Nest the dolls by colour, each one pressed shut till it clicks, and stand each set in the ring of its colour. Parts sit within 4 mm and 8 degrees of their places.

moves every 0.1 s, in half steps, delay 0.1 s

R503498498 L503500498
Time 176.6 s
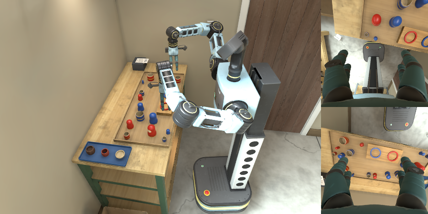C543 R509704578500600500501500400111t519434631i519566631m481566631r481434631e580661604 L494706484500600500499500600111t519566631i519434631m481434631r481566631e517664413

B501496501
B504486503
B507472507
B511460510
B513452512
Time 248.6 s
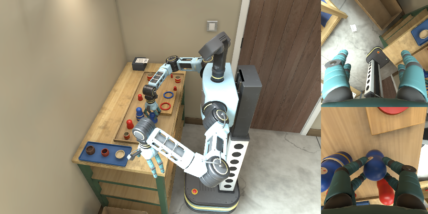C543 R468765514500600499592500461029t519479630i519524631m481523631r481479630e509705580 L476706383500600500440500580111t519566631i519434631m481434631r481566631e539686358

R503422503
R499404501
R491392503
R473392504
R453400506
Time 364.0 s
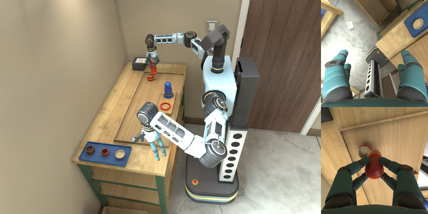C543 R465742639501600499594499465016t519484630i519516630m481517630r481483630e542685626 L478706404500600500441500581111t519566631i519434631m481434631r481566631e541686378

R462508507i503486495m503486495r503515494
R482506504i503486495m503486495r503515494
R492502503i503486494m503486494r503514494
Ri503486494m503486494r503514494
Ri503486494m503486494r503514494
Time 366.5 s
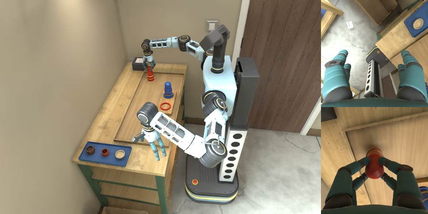C543 R459754643500600500594500465016t519484630i519517630m481517630r481483630e532690621 L478706404500600500441500581111t519566631i519434631m481434631r481566631e541686378

R501522499i503486495m503486495r503514495
R501514499i503486495m503486495r503514495
Ri503486495m503486495r503514495
Ri503486494m504486495r503514495
Ri504486494m504486495r504514495
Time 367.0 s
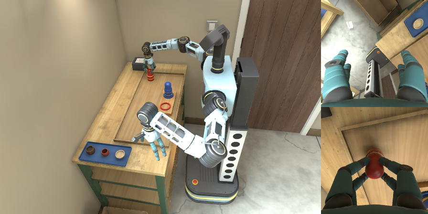C543 R458759642500600500594500465016t519484630i519517630m481517630r481483630e531692620 L478706404500600500441500581111t519566631i519434631m481434631r481566631e541686378

Ri504486494m504486495r504514495
Ri504486495m504486495r504514495
Rt499505498i502491497m502491497r502509497
Rt500501500i500499500m500499500r500501500
Rt500498500i500502500m500502500r500498500
Rt500496500i500504500m500504500r500496500
Rt500491500i500508500m500508500r500492500
Rt500477500i500522500m500522500r500478500
Rt500481500m500518500r500481500
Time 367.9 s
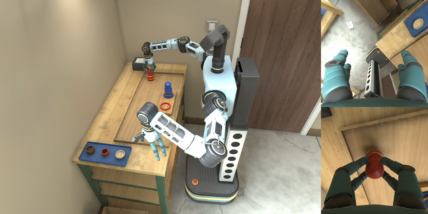C543 R458759642500600500594500465026t519479631i519521631m481522631r481479631e531692620 L478706404500600500441500581111t519566631i519434631m481434631r481566631e541686378

Rt500489500i500513500m500512500r500487500
Rr500496500
Ri500501500
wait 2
R503494500
R503488500
R503478500
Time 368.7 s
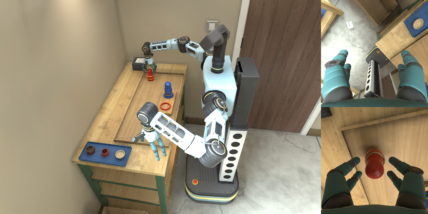C543 R458759642500600500594500465061t519461631i519539631m481539631r481461631e531692620 L478706404500600500441500581111t519566631i519434631m481434631r481566631e541686378

R504464499
R503446497
R501424493
R504408479
R506402449
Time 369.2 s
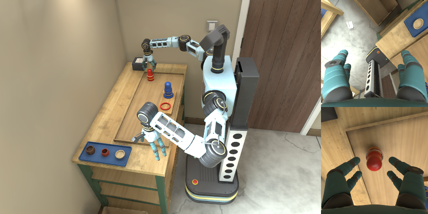C543 R458750642500600500594500465061t519461631i519539631m481539631r481461631e532688621 L478706404500600500441500581111t519566631i519434631m481434631r481566631e541686378

R507412417
R508438388e517472506
R509464370
R509488361
R509504359
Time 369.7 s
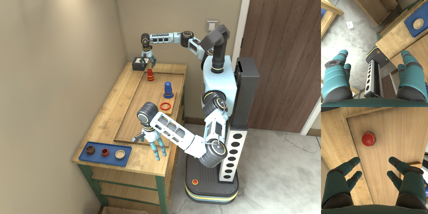C543 R459734625499600501594501465061t519461631i519539631m481539631r481461631e536682623 L478706404500600500441500581111t519566631i519434631m481434631r481566631e541685378

R509514359
R511520357
R511522357
R511522357e459494473
R509522359
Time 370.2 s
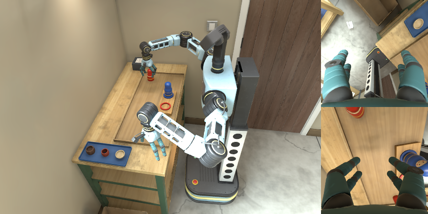C543 R461736595500600501594501465061t519461631i519539631m481539631r481461631e533682621 L478706404500600500441500581111t519566631i519434631m481434631r481566631e541685378

R509520359
R509522359
R509522359
R509522359
R511522360
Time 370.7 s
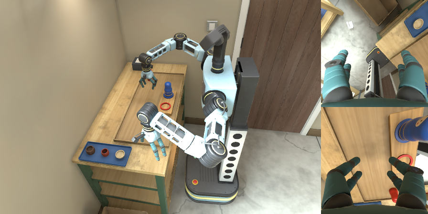C543 R462740567500600501594500465061t519461631i519539631m481539631r481461631e521681612 L478706404500600500441500581111t519566631i519434631m481434631r481566631e541685378

R511520360e440500422
R511520360
R511520360
R509522361
R509522361
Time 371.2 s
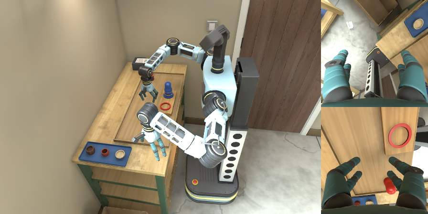C543 R464745534500600501594500465061t519461631i519539631m481539631r481461631e508681595 L478706404500600500441500581111t519566631i519434631m481434631r481566631e541686378

R509522361
R509524361
R509524367
R508526380
R509526401
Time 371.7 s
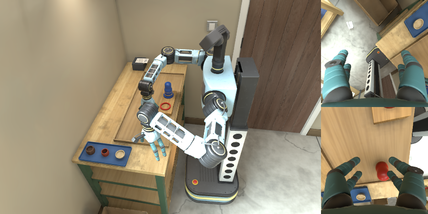C543 R465750504501600501594500465061t519461631i519539631m481539631r481461631e500685570 L478706404500600500441500581111t519566631i519434631m481434631r481566631e541686378

R506526429
R504522456
R502514479
hold
hold
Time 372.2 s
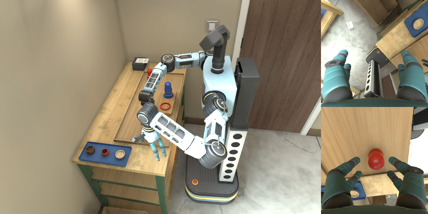C543 R466756488501600501594500465061t519461631i519539631m481539631r481461631e500689556 L478706404500600500441500581111t519566631i519434631m481434631r481566631e541685378

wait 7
R503498503
hold
hold
R506510500t500505500i500495500m500495500r500505500
R508520497
R507534496t500505500i500495500m500495500r500505500
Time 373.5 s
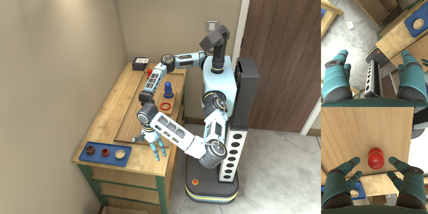C543 R466756488500600500594500465061t519461631i519539631m481539631r481461631e500689556 L478706404500600500441500581111t519566631i519434631m481434631r481566631e541685378

R506540497t500505500i500495500m500495500r500505500
R503542500t500505500i500495500m500495500r500505500
R504540501t500505500i500495500m500495500r500505500
R504528501t500505500i500495500m500495500r500505500
R503518500t500505500i500495500m500495500r500505500
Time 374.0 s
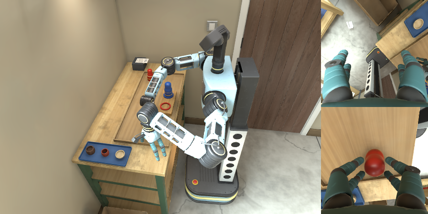C543 R467764487500600500594500465044t519470631i519531631m481531631r481469631e500693554 L478706404500600500441500581111t519566631i519434631m481434631r481566631e541685378

Rt500505500i500495500m500495500r500505500
Rt500505500i500495500m500495500r500505500
Rt500505500i500495500m500495500r500505500
Rt500501500i500499500m500499500r500501500
Rt500510496i500484495m500484495r500515495
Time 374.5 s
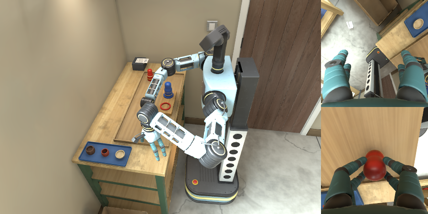C543 R467767487500600500594500465033t519477632i519526631m481525631r481475631e500694554 L478706404500600500441500581111t519566631i519434631m481434631r481566631e541685378

Rt500520492i500469487m500470487r500530487
Rt499526488i500461479m500461479r500538480
R503498503i500462480m500462480
R503494503r500536481
R503486503
R501472507
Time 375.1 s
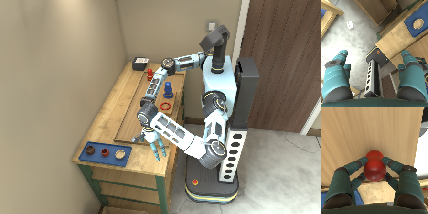C543 R467767487500600500594500465028t519479630i519524631m481523630r481478630e500694554 L478706404500600500441500581111t519566631i519434631m481434631r481566631e541685378

R503460517
R501452541
R497448568
R495450598
R494456619
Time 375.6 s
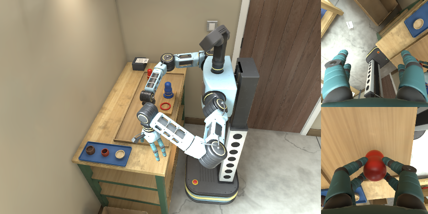C543 R466758494500600500594500465028t519479630i519524631m481523630r481478630e500690561 L478706404500600500441500581111t519566631i519434631m481434631r481566631e541685378

R495464631
R494470636
R492474637e533480608
R492478637e541484603
R494480639e546484595
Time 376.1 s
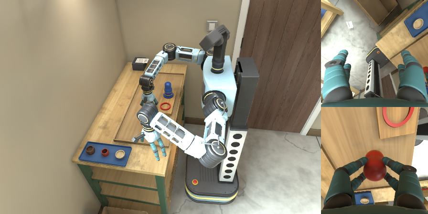C543 R464751519500600499594500465028t519479630i519524631m481523630r481478630e504684585 L478706404500600500441500581111t519566631i519434631m481434631r481566631e541686378

R494480639
R494480639
R494480639
R494480639
R494482639
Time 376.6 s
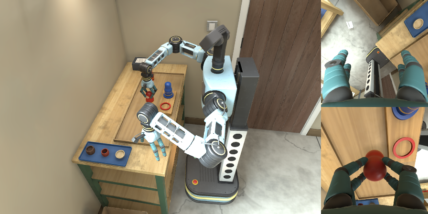C543 R462746551500600499594500465028t519479630i519524631m481523630r481478630e515682605 L478706404500600500441500581111t519566631i519434631m481434631r481566631e541686378

R492480640
R492480640
R494480639t500523490
R492480637
R494480636e537498526
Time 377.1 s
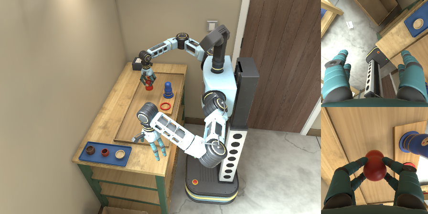C543 R461742581500600499594500465028t519479630i519524631m481523630r481478630e527683617 L478706404500600500441500581111t519566631i519434631m481434631r481566631e541686378

R494480636e531494520
R494482636
R492482637
R492484637
R492484634
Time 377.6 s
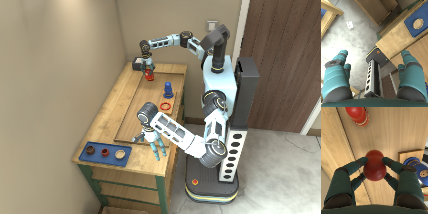C543 R459738611500600499594499465028t520479630i519524631m481523630r481478630e534682622 L478706404500600500441500581111t519566631i519434631m481434631r481566631e541685378

R495488623
R494494607
R495502581
R497508554
R498508530
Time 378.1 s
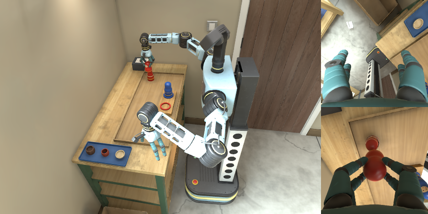C543 R457737634500600499594499465028t520479630i519524631m481523630r481478630e533683621 L478706404500600500441500581111t519566631i519434631m481434631r481566631e541685378

R500504514
hold
hold
hold
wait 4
R503498497
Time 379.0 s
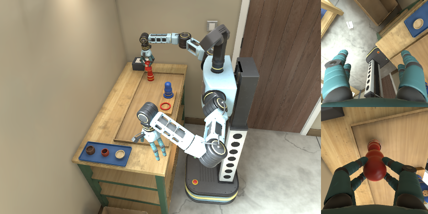C543 R457738637500600500594500465028t520479630i519524631m481523630r481478630e532684620 L478706404500600500441500581111t519566631i519434631m481434631r481566631e541685378

hold
hold
hold
R507502513t498525489i501459477m501460477r501539478
R511506526t498527487i501457474m501458474r501541475
R513510530i501457474m501457474r501541475
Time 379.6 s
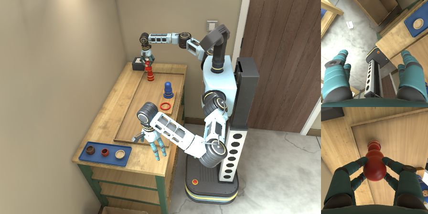C543 R457738637500600500594500465028t520479630i519523631m481523630r481478630e532684621 L478706404500600500441500581111t519566631i519434631m481434631r481566631e541685378

R511514523i501457474m501457474r501541475
R507520513
R506528506
R503534500
R503540500
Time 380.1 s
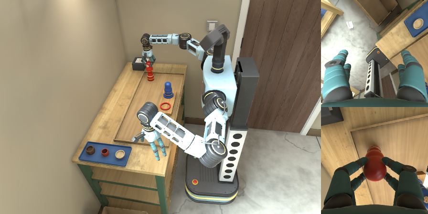C543 R459742642500600500594500465028t519479630i519523631m481523630r481478630e532685621 L478706404500600500441500581111t519566631i519434631m481434631r481566631e541685378

R503546500
R503546500
R503544500
R501536499
R503528497
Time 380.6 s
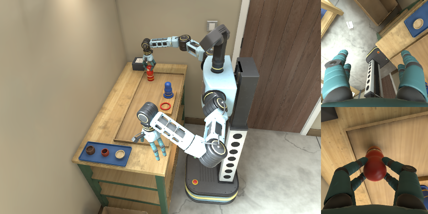C543 R459752642500600500594500465028t519479630i519523631m481523630r481478630e532689621 L478706404500600500441500581111t519566631i519434631m481434631r481566631e541685378

R501522499
R503518500
R503518500
hold
hold
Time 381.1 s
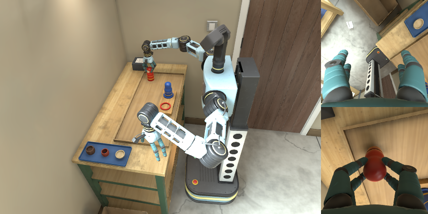C543 R459755641500600501594500465028t519479630i519523630m481523630r481478630e531690621 L478706404500600500441500581111t519566631i519434631m481434631r481566631e541685378

hold
R501510501
hold
R501508501t499525490i501460477m501460477r501539478
R503500503t499521492i501465482m501465482r501533483
R501488501t499518495i501469486m501469486r501529487
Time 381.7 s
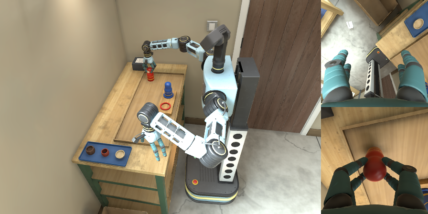C543 R459756642500600500594500465028t519479630i519523630m481523630r481478630e531691620 L478706404500600500441500581111t519566631i519434631m481434631r481566631e541685378

R501474496t499516495i501472488m501472488r501526489
R504456484t499514496i501475490m501475490r501524491
R509446458t499514496i501477491m501476491r501523491e517472509
R512446429t499513497i501478492m501478492r501522492
R515452398t499512496i501479492m501479492r501521492
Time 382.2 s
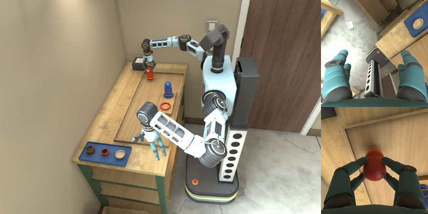C543 R459750639500600500594500465029t519478631i519523630m481523630r481477631e534688622 L478706405500600500441500581111t519566631i519434631m481434631r481566631e541685378

R518460378t499512497i501480493m501479493r501520493
R520470367i501480493m501480493r501520493
R525476363i501481493m501480493r501520493
R529480362i501481493m501480493r501520493
R535482362i501481493m501481493r501519493
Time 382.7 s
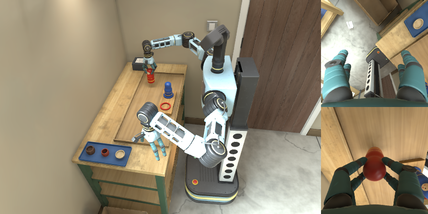C543 R462743617500600501594501465029t519477631i519523630m481523630r481477631e538684624 L478706404500600500441500581111t519566631i519434631m481434631r481566631e541686378

R539484363i501481493m501481493r501519493e487490493
R542484363i501481493m501481493r501519493e480486489
R545484363e479482487
R549486364
R553486366
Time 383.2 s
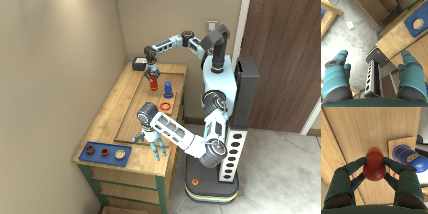C543 R470739585500600501594501465029t519477631i519523630m481523630r481477631e536682623 L478706404500600500441500581111t519566631i519434631m481434631r481566631e541685378

R556488369
R560492370
R563498373497500500500
R561506386
R556514403e456490462
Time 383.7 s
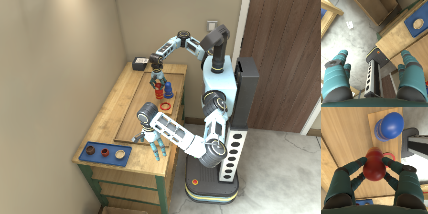C543 R481737557500600501594501465029t519477631i519523630m481523630r481477631e528679617 L478706404500600500441500581111t519566631i519434631m481434631r481566631e541685378

R541522431
R526524458t500511497i501482494
R513520479
hold
R504504499
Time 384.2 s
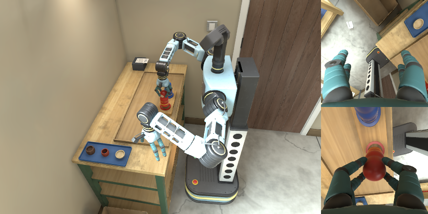C543 R489741542500600500594501465029t519477631i519523630m481523630r481477631e521678611 L478706404500600500441500581111t519566631i519434631m481434631r481566631e541685378

hold
R503500500
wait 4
R503500503
hold
hold
hold
R504500510
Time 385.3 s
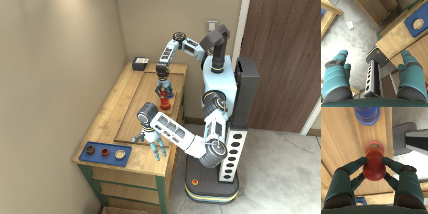C543 R489742542500600500594500465029t519477631i519523630m481523630r481477631e521679611 L478706404500600500441500581111t519566631i519434631m481434631r481566631e541685378

R506504514
R507510516
R507514513
R504520507
R504524504
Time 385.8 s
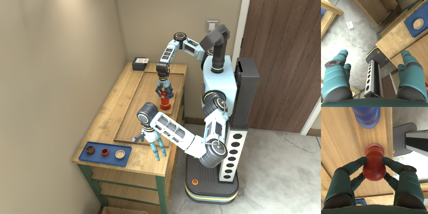C543 R490744544500600500594500465029t519477631i519523630m481523630r481477631e522680613 L478706404500600500441500581111t519566631i519434631m481434631r481566631e541685378

R501522501
R501518501
hold
hold
Rt499512496i501482494m501482494r501519493
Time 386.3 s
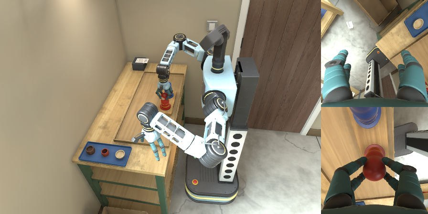C543 R490748544500600500594500465029t519477631i519523630m481523630r481477631e522682613 L478706404500600500441500581111t519566631i519434631m481434631r481566631e541685378

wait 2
Rt500506498i501491497m501490497r501510497
Rt500499500i500499500m500499500r500499500
Rt500498500i500502500m500502500r500498500
Rt500496500i500504500m500504500r500496500
Rt500489500i500510500m500511500r500490500
Rt499476500i500524500m500525500r500476500
Rt499477500i500523500m500523500r500477500
Ri500516500m500516500r500484500
